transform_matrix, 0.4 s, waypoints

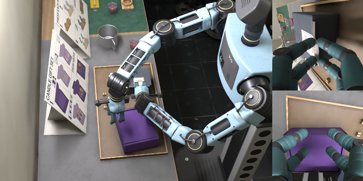R 573 34 166, 8 1 -100, 13 -99 0, 30, tips 19 -23 131, 19 23 131, -19 23 131, -19 -23 131. L 434 -163 88, -5 -82 -57, 3 57 -82, 0, tips 19 6 132, 19 -11 132, -19 -9 132, -19 7 131. Base. Camera 658 1068 1663, -10 -61 -79, -99 13 2
right matrix: 0.988 0.134 0.078 0.573 0.133 -0.991 0.012 0.034 0.079 -0.002 -0.997 0.166; gripper: 0.030; thumb: 0.019 -0.023 0.131; index: 0.019 0.023 0.131; middle: -0.019 0.023 0.131; ring: -0.019 -0.023 0.131
left matrix: -0.998 0.032 -0.051 0.434 0.060 0.571 -0.819 -0.163 0.003 -0.820 -0.572 0.088; gripper: 0.000; thumb: 0.019 0.006 0.132; index: 0.019 -0.011 0.132; middle: -0.019 -0.009 0.132; ring: -0.019 0.007 0.131
base: 0.000 0.000 0.000

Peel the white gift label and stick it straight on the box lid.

right matrix: 0.988 0.134 0.078 0.573 0.133 -0.991 0.012 0.033 0.079 -0.002 -0.997 0.166; ring: -0.019 -0.023 0.130
left matrix: -0.998 0.032 -0.052 0.434 0.061 0.572 -0.818 -0.164 0.004 -0.820 -0.573 0.088; thumb: 0.019 -0.006 0.126; index: 0.019 0.007 0.123; middle: -0.019 0.011 0.122; ring: -0.019 -0.007 0.124
